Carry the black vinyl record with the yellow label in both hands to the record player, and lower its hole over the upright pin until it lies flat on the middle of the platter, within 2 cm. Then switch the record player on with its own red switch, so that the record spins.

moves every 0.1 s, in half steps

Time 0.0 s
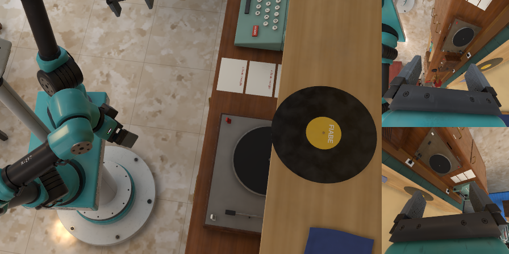C568 R437819375544590505429531564094 L443821471529591471596471503094

R500500500500500500497 L500500500500500500497
R506502498498502494500 L507502493
R517504495494506481494 L519506483504500499491
R533506489489508467500 L536512468507500499500
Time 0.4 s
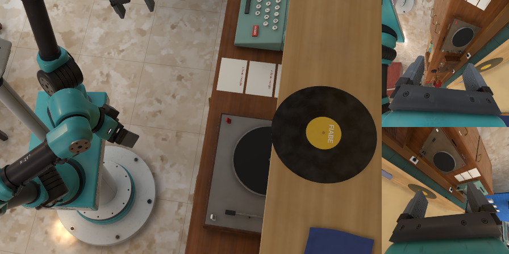C568 R440820374553585501435539565086 L446822468529592473596471503084

R546506483484510455491 L552516454509502498490
R559510479482508444500 L569520442510502494500
R571512477480502435490 L578522434512500492488
R578512474477494432500 L582524427512500492500
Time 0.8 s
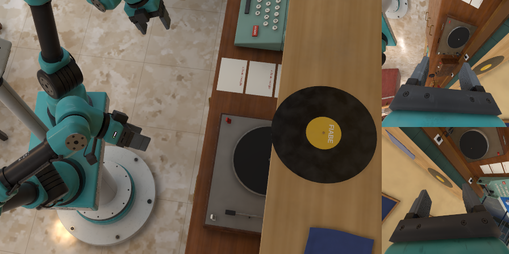C568 R454822370583554489462571559067 L461826455532593480594467499063

R582512475474486432490 L585526424512502492488
R578514479474478440500 L582524430510502491500
R575518482472472450500 L581522431508502491500
R569518484474468462490 L572520436506502489491
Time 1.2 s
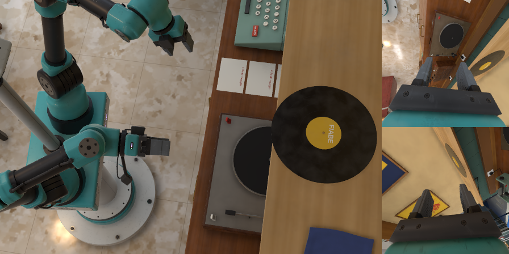C568 R471825365599515499487591540054 L479831440538592486592461495049

R562518488477466475500 L566518444505502490500
R556518488478466482500 L561516448505502490500
R560522487484466488490 L564518446505502490490
R569526484495462497500 L575522434505502488500
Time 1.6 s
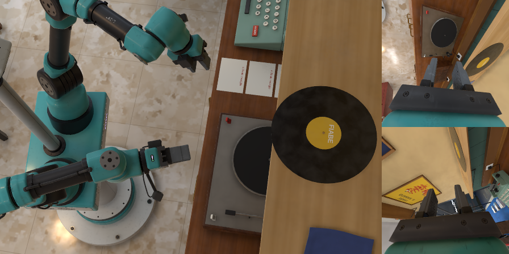C568 R484830363597504524490596525038 L493835428544589489589455492034

R572528484497460503493 L578524431505502488493
R566526484487458503500 L573520435505502488500
R559524488477458504500 L566518444502500487500
R560526487468456509500 L569518442501502486500
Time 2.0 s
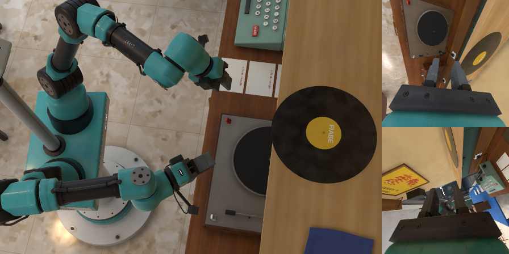C568 R498835360585512552481598508032 L509840415552585491585448490028

R563532487462452518500 L576520435502502485500
R568538480456454526500 L584524426503502482500
R568540477451458532500 L585524424500502482500
R562536477456472531500 L576520432498502483500
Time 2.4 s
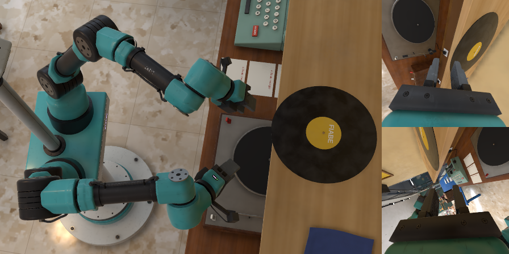C568 R513843356559546566466589468032 L527844399561578491577438488028

R552530480467486524500 L563518444499500487500
R536516487479496513500 L545510460498498491500
R527512492488500505500 L530508473498498494500
R513504497494502500500 L513502488
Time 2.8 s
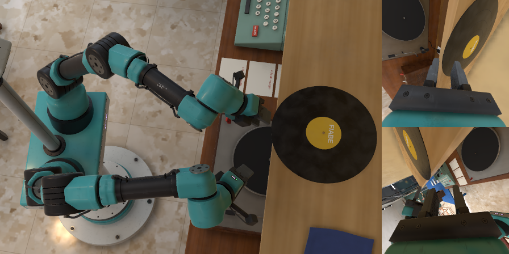C568 R520847353552560560460580455032 L536846391566575491574433489028

L507502493499500499500
hold
hold
L500502500
L511512498
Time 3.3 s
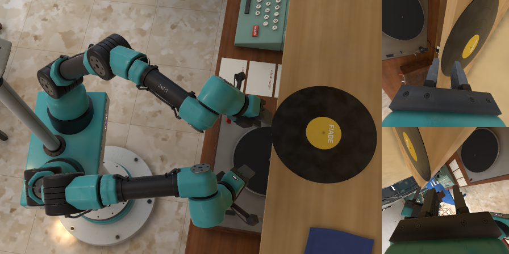C568 R521847353553560560460580455032 L536847391566574490574433489028

L526526496
R501500501 L536538492
L536542492
L526536496
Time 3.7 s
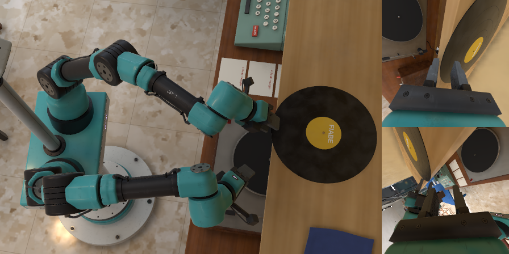C568 R521847353553560560460580455032 L543854390566574490574433489028

L513526497
L504516499
L501510499
L500506500
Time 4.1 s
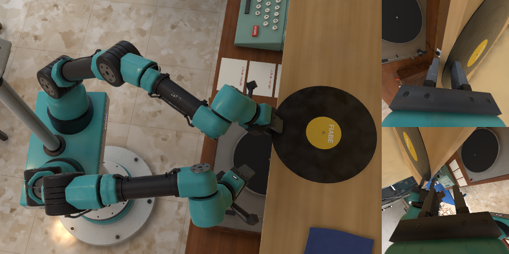C568 R521847353553560560460580455032 L545858389566574490573433489029

hold
hold
L493506501
L483506502
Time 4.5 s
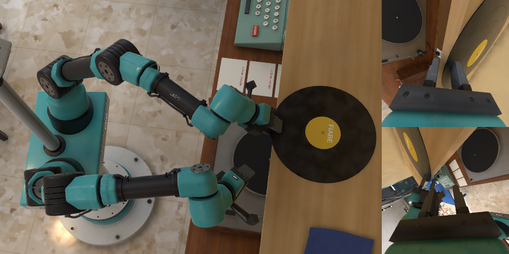C568 R521847353553560560460580455032 L543858390567574490573432489029

L479506503
L481506503
L489500502500500503497
L496494501500500503497
